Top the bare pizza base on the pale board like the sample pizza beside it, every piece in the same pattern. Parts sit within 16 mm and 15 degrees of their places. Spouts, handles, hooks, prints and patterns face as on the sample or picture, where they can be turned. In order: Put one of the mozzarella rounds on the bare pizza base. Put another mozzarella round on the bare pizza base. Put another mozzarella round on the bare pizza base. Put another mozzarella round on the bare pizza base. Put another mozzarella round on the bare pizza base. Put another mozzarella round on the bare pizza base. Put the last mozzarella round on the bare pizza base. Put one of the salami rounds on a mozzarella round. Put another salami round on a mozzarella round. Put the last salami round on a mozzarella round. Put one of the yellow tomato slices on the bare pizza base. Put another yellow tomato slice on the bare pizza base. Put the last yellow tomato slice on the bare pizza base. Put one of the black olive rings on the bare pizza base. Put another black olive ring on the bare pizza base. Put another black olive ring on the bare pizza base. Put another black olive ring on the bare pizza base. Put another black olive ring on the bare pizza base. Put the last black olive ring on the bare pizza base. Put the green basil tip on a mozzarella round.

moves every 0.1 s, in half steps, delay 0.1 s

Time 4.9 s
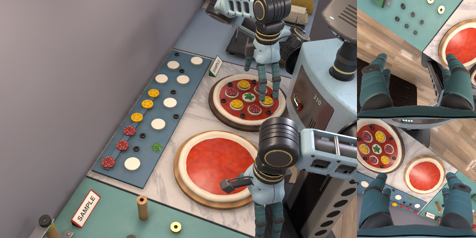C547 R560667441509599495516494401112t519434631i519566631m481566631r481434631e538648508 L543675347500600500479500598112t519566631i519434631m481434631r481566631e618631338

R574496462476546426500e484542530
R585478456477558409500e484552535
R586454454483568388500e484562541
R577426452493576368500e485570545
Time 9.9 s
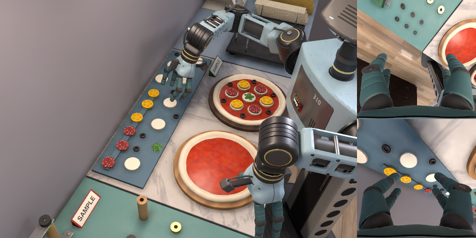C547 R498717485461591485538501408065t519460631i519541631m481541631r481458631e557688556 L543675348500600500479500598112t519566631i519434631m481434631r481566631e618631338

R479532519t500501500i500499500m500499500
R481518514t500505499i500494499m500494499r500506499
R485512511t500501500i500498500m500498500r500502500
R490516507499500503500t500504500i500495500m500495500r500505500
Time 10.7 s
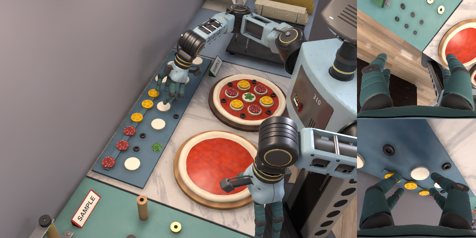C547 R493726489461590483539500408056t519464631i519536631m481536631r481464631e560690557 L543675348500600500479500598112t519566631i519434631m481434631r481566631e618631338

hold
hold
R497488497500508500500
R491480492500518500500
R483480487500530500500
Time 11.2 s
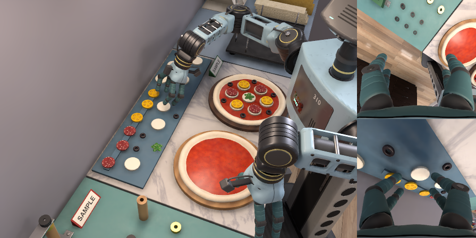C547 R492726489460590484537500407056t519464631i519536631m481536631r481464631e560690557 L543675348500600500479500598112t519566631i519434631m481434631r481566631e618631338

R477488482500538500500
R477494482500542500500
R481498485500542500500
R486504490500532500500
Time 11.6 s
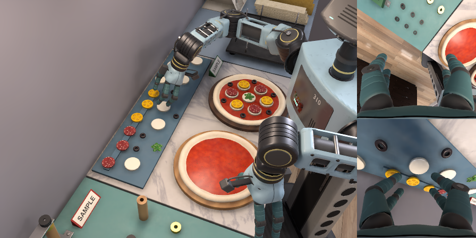C547 R488724486459591492517500402056t519464631i519536631m481536631r481464631e554692552 L543675348500600500479500598112t519566631i519434631m481434631r481566631e618631338

R492510494500520500500
hold
hold
hold
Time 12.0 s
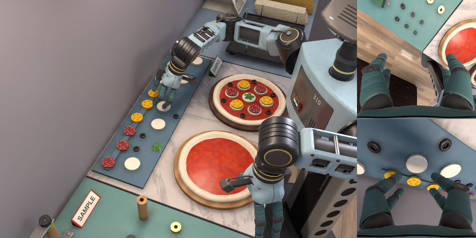C547 R487725485458591497506500400056t519464631i519536631m481536631r481464631e551694549 L543675348500600500479500598112t519566631i519434631m481434631r481566631e618631338

hold
R502522499
R502542499
R502550499
R503540501
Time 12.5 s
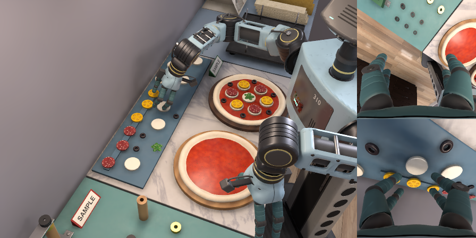C547 R487728485458591497506500400056t519464631i519536631m481536631r481464631e551695549 L543675348500600500479500598112t519566631i519434631m481434631r481566631e618631338

R503524501
hold
hold
hold
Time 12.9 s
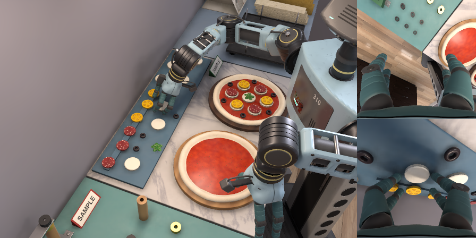C547 R487733485458591497506500400056t518464631i519536631m481536631r481464631e552696549 L543675348500600500479500598112t519566631i519434631m481434631r481566631e618631338

hold
Rt500505500i500495500m500495500r500505500
R502504499
Rm500495500r500505500
Rt500505500i500495500m500495500r500505500
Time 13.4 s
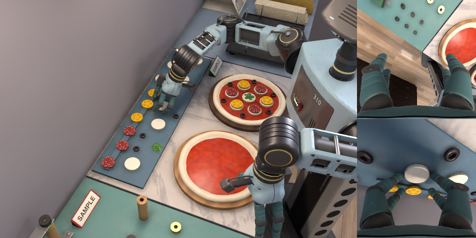C547 R487733485458591497506500400052t518466631i519535631m481533631r481467631e552696549 L543675348500600500479500598112t519566631i519434631m481434631r481566631e618631338

Rt500505500i500495500m500495500r500505500
Rm500495500r500505500
Rt500505500i500495500
Ri500495500
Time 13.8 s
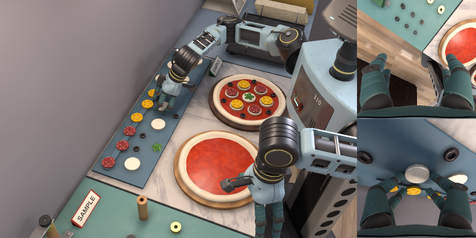C547 R487733485458591497506500400047t518470631i519533631m481527631r481472631e552696549 L543675348500600500479500598112t519566631i519434631m481434631r481566631e618631338

Rt501500500i500499500
Rt501503499i500494499m500494498r500506498
Rt500504499i500492499m500493498r500507498
hold
Rm500496499r500504499
R501504502t500505500i500492499
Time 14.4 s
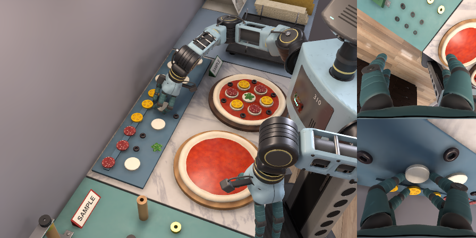C547 R487733485458591497506500400045t518471631i519532631m481521630r481479630e552696549 L543675348500600500479500598112t519566631i519434631m481434631r481566631e618631338

R501500502
R501494502
R501482502i500491499m500498500r500502500
R501468502
R503464501i500494500m500500501r500500501
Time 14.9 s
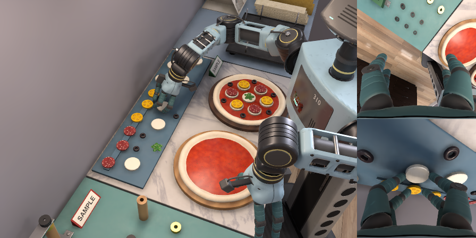C547 R487732485458591497506500400043t518472631i519531631m481519629r481481629e552696549 L543675348500600500479500598112t519566631i519434631m481434631r481566631e618631338

R504472499
hold
Rt500503499i500495499m500502500r500498500
Rt500502499i500496499m500502500r500498500
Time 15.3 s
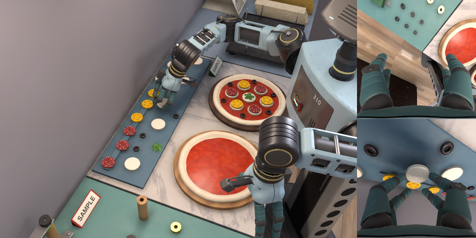C547 R487728485458591497506500400043t518472631i519532631m481519630r481481630e551695549 L543675348500600500479500598112t519566631i519434631m481434631r481566631e618631338

Rm500503500r500497500
R504498499m500501500r500499500
R511488490t500504500i500493499m500499500r500501500
R524478476
R542472455500498500500
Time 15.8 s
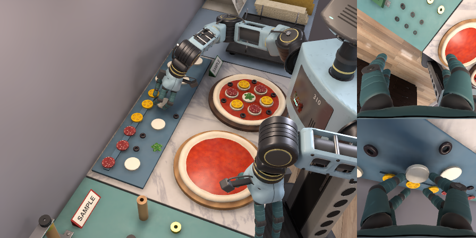C547 R487727484458591497506500400043t518472631i519532631m481521630r481479630e551695549 L543675348500600500479500598112t519566631i519434631m481434631r481566631e618631338

R559474435i500494499
R576480417500496500500
R585486404
R591492397500496500500t500503499i500495499m500501500r500499500
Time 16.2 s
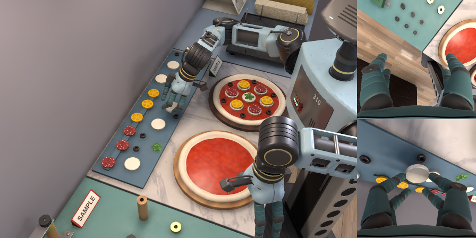C547 R497723474458591497507500400043t518472631i519532631m481520630r481480630e547695545 L543675348500600500479500598112t519566631i519434631m481434631r481566631e618631338

R592496395t500502499i500496499e452502421
R595498396500496500500i500497500m500502501r500498501e450476424
R595498396t500503499i500494499m500499500r500501500e449454420
R595498396500496500500t500505500i500492499m500498500r500502500e450436411
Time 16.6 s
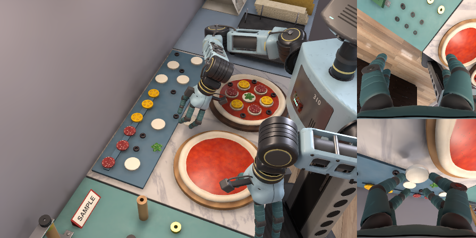C547 R511723456457590496509500400044t518472631i519532631m481521630r481479630e540696533 L543675348500600500479500598112t519566631i519434631m481434631r481566631e618631338

R595498396499496498500m500497499r500503499e456430401
R595498396499496498500t500505499i500491498m500497499r500503499e463422392
R595500396499496498500i500493499m500499500r500501500e475416382 Le497498499
R595500396499496498500t500503499i500494499m500501500r500499500e486424372
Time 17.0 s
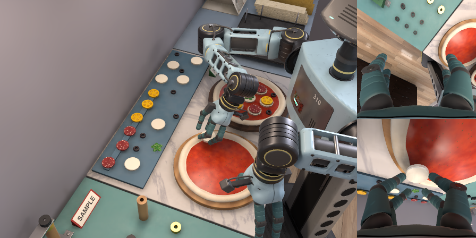C547 R526722439457590496511500401042t518472631i519531631m481518630r481481630e532685517 L543675348500600500479500598112t519566631i519434631m481434631r481566631e618631338

R593500399i500496500m500502501r500498501e498436370
R587500405497496499500t500502500m500503501r500497501e510444379
R577500414497496499500i500496500
R562510432497496499500
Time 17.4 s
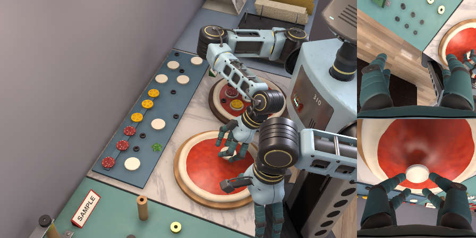C547 R541723422457590495512501401043t518472631i519532631m481520630r481480630e530674496 L543675347500600500479500598112t519566631i519434631m481434631r481566631e618631338

R549518449
R532528469i500496499
R520532483m500501500r500499500
R508530493
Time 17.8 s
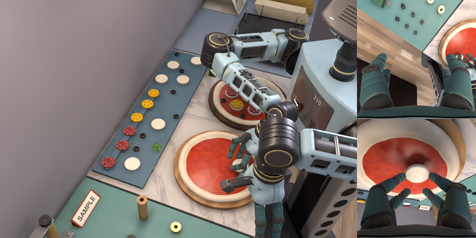C547 R548726414458590495513500401044t518472631i519532631m481521631r481479631e533673483 L543675347500600500479500598112t519566631i519434631m481434631r481566631e618631338

R504524499
R503514501t500503499i500495499m500499499r500501499
Rt500504499i500493499m500497499r500503499
hold
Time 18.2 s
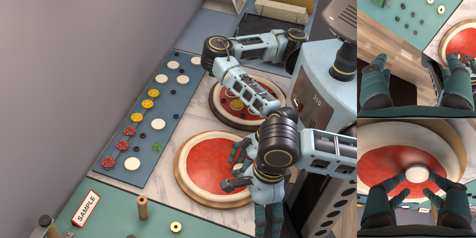C547 R549730413458591494514500401043t518472631i519532631m481521630r481479630e533675482 L543675348500600500479500598112t519566631i519434631m481434631r481566631e618631338

R501500502
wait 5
Ri500494499
Rm500501500r500499500
Ri500495499
R501500504
Ri500494499
Ri500493499m500499500r500501500
R501494502t500502500i500497500
R501488502t500500501i500501500m500499500r500501500
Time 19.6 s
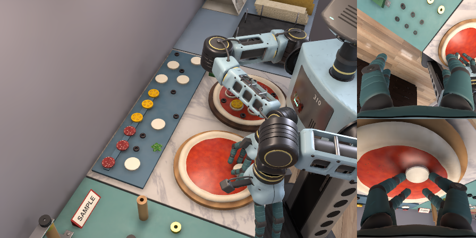C547 R549730413458591494514500401043t518472631i519531631m481520630r481480630e533675482 L543675348500600500479500598112t519566631i519434631m481434631r481566631e618631338

R501480502t500498500i500502500m500503500r500497500
R501472502t500496500i500504500m500505500r500495500
R490468503500498500500t500492500i500508500m500515501r500485501
R474466504500496500500i500504500m500514501r500486501
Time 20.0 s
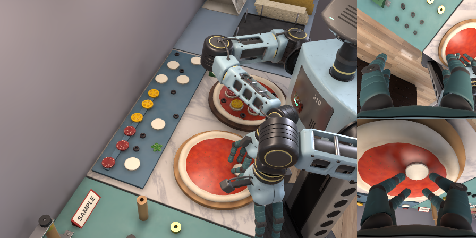C547 R549728413458591494514500401047t518470631i519533631m481521630r481479630e533674482 L543675347500600500479500598112t519566631i519434631m481434631r481566631e618631338

R449472506500492500500i500501500
R421482509500490500500m500506500r500494500
R398490510500490500500r500497500
R380496511500490500500m500502500e491498556
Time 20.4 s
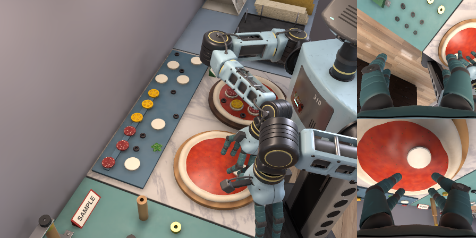C547 R542723413459591493517500401057t518464631i519537631m481534631r481466631e532672487 L543675347500600500479500598112t519566631i519434631m481434631r481566631e618631338

R370498512501490502500
R365498512499490503500
R365498512499490503500
R365500512498490501500
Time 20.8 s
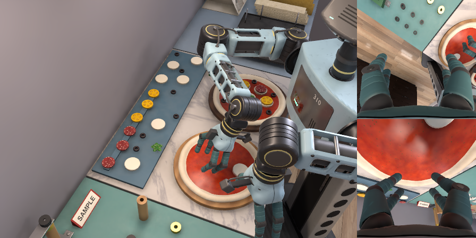C547 R521723415459591491523500403057t518464631i519537631m481536631r481464631e531672495 L543675348500600500479500598112t519566631i519434631m481434631r481566631e618631338

R366500514500490500500
R364500514501490502500
R363498512499490503500e500506500
R365498512499488503500e500504487
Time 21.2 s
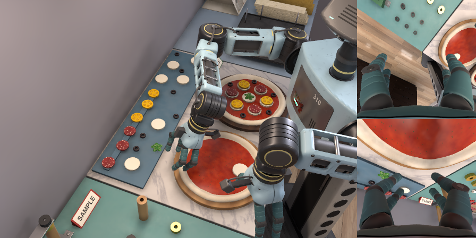C547 R499723417460591488528500404057t518464631i519537631m481536631r481464631e530674499 L543675348500600500479500598112t519566631i519434631m481434631r481566631e618631338

R369504511499490503500
R377514510499490503500
R392526510499490503500
R413534509499490503500
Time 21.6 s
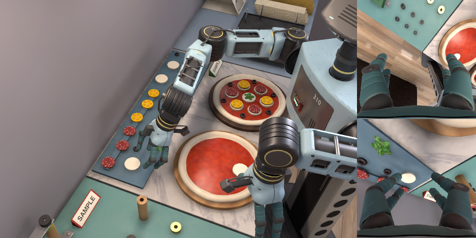C547 R477723418461591486534500406057t518464631i519537631m481536631r481464631e530676496 L543675348500600500479500598112t519566631i519434631m481434631r481566631e619631338

R435532506499492503500
R458528505499494503500
R478520503
hold
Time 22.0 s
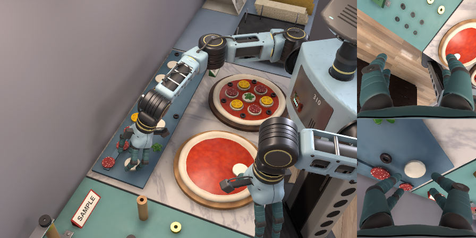C547 R464729419462591484538500408057t518464631i519537631m481536631r481464631e531679491 L543675348500600500479500598112t519566631i519434631m481434631r481566631e619631338

R498504501
hold
hold
hold
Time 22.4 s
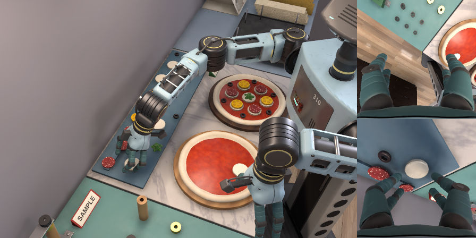C547 R463730419461591483539500408057t518464631i519537631m481536631r481464631e531680490 L543675348500600500479500598112t519566631i519434631m481434631r481566631e619631338

R503512503
R505522503
R506522504
hold
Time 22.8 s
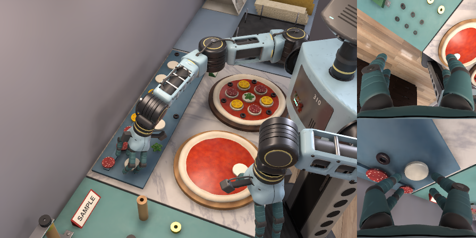C547 R463732419461591483539500408057t518464631i519537631m481536631r481464631e531681490 L543675348500600500479500598112t519566631i519434631m481434631r481566631e619631338

R503504503
hold
hold
R501502502t501510500i500490500m500495500r500505500
R501504502
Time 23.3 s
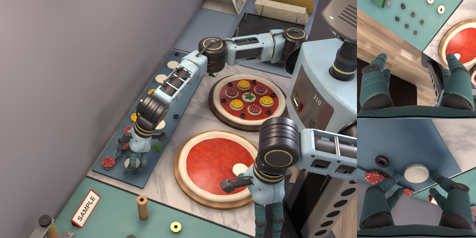C547 R463733419461591483539500408056t518464631i519536631m481536631r481464631e531682490 L543675347500600500479500598112t519566631i519434631m481434631r481566631e619631338

Rt500505500i500495500m500495500r500505500
R503504501m500495500r500505500
R503498501m500495500r500505500
R501490502i500499500m500499500r500501500
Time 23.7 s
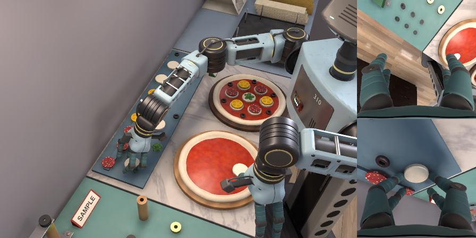C547 R463733419461591483539500408046t518468632i519531631m481530631r481470631e531682490 L543675348500600500479500598112t519566631i519434631m481434631r481566631e618631338

R501474502t500505499i500493499m500495499r500504499
R501462502t500506499i500492499m500495499r500505499
R503466503t500506499i500491499m500495499
Rt500506499m500496499r500504499
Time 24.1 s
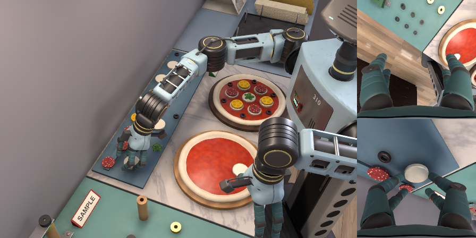C547 R463730419461591483539500408044t518470631i519530631m481526630r481474630e531681490 L543675347500600500479500598112t519566631i519434631m481434631r481566631e619631338

Rr500503500
Ri500491498m500498500
hold
hold
R517488501i500493499m500501500r500499500
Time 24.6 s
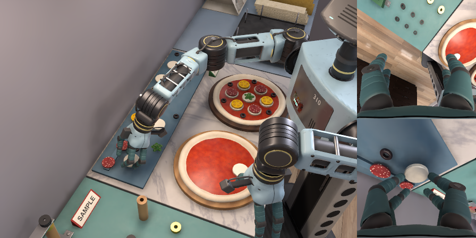C547 R463728419461591483539500408043t518470631i519530631m481523630r481478630e531680490 L543675347500600500479500598112t519566631i519434631m481434631r481566631e619631338

R535478497t500504499i500494499e499482515
R562470491
R584472488r500499500
R606478483
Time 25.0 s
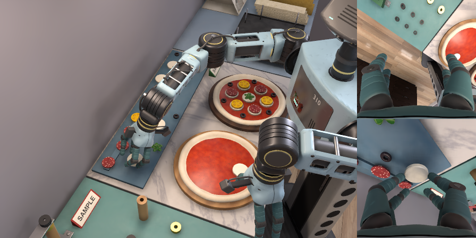C547 R467726419461590483539500408043t518470631i519530631m481523630r481477630e530678493 L543675347500600500479500598112t519566631i519434631m481434631r481566631e619632338

R620484480
R629492477
R633496476t501505500i500493499
R636498477i500492498m500499500r500501499e501488496
